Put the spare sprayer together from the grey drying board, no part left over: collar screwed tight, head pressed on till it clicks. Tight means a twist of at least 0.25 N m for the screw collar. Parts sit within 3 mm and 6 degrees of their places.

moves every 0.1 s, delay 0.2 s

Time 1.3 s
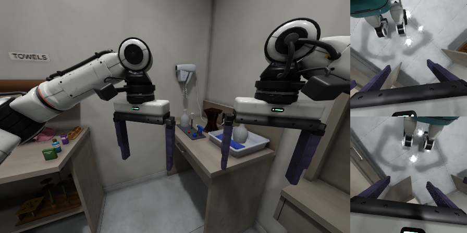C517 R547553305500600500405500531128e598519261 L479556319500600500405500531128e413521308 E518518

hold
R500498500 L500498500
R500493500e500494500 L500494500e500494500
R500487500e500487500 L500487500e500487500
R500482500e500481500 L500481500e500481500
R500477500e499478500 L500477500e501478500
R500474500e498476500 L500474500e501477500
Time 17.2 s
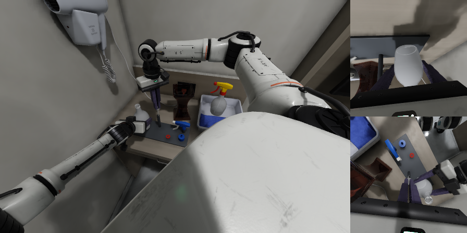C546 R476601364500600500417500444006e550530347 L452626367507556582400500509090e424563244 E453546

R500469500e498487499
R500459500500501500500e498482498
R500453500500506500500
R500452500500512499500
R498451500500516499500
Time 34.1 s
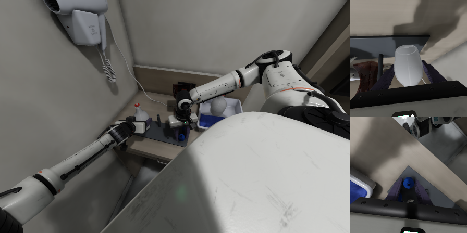C546 R508638341500600500403500475033e577539341 L452626367508556583400500509089e424562244 E453546

R500500500500500500495
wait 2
R500491500
R500479500
R499464501
R498453501499499500500
R495448502499497500500
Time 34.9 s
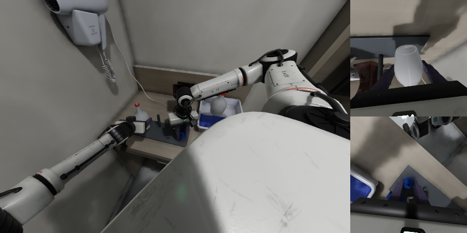C546 R508632341500600501403500475033e578538340 L452626367508556583400500509089e424562244 E453546

R491447504500494499500
R486448506500488499500
R481450508499482499500e483484508
R474454510499480499500e474480511
R466460513500479500500
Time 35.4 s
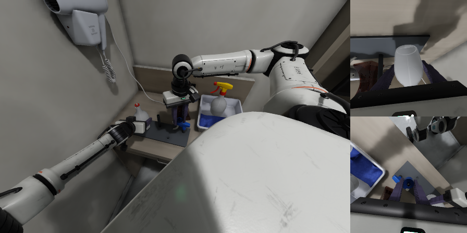C546 R503603343499600500408500462033e580534339 L452626367508556583400500509089e424562244 E453546

R459471516500479500500
R454480519500479500500
R450490520501480500500
R449498521501480501500
R449502521501479501500
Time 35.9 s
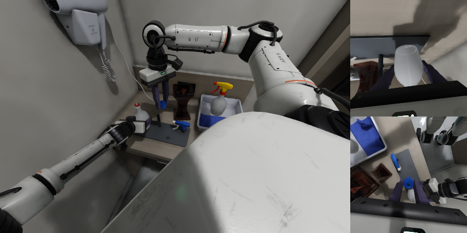C546 R482586351500600499430500429033e560524345 L452625367508556583400500509089e424562244 E453546

R449505521501480501500
R452510520502483501500e451500495
R458514518502487501500
R475512511
R491508505501498501500
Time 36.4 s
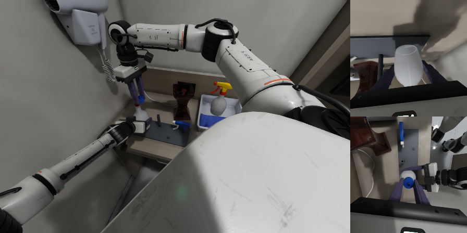C546 R456588362501600499459499409033e531523346 L452626367508556583400500509089e424562244 E453546

hold
hold
hold
hold
hold
hold
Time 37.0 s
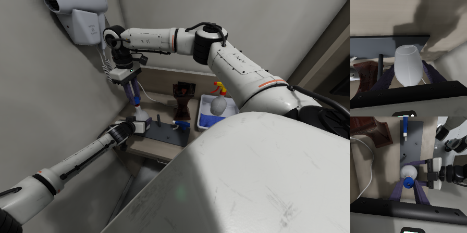C546 R451591364500600500463500407033e524525345 L452626367508556583400500509089e424562244 E453546

R500504500
R501508500
R501510500
R500509501
R499509500
R499509500
hold
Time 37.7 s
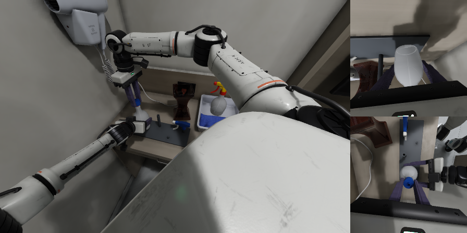C546 R451595364500600500463500407033e524526345 L452626367508556583400500509089e424562244 E453546

hold
R500500500
hold
hold
R500503500
R500505500500504500500
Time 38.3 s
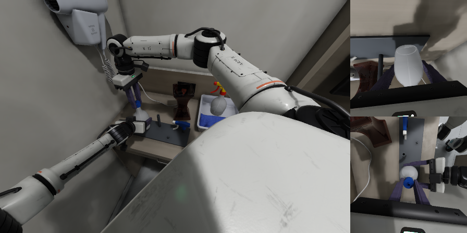C546 R451597364500600500463500407033e524527345 L452626367508556583400500509089e424562244 E453546

R500504501500522500500
R500503500500542500500
R500503500500552500500
R500503500500553500500
R500503500499553500500
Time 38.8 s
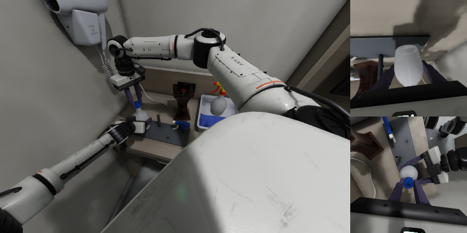C546 R451598364500600500428500431033e524528345 L452626367508556583400500509089e424562245 E453546

R500503500499553500500e500495499
R500503500500553500500
R499503500500553500500
R499503500500554500500
R500503500500554500500
